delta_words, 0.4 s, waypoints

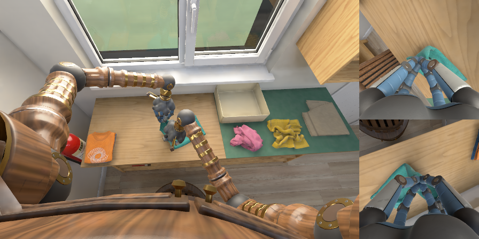R -54 898 352, -30 95 4, -49 -19 85, 1, tips 0 -10 178, 11 2 179, -1 10 178, -13 3 176. L -110 899 480, -17 95 -25, -30 19 93, 0, tips 0 7 181, 9 -3 183, -3 -6 177, -15 0 176. Base. Camera 1896, 0 88 47, 100 0 0

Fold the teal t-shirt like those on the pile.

R left 40 near 10 tipaway 0 close 1t500525482i464498471m501465473r529497478 L left 49 near 13 tipaway 0 open 1t500469478i454503466m503532474r531499478 B508489465
